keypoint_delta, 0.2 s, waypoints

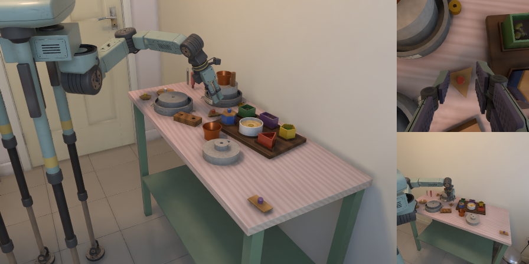R 68 555 1332, 37 90 22, 53 -1 -85, 36. Base. Camera 650, 0 48 88, 100 0 0

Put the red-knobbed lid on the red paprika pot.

R500522500495500505499501507 B500500500
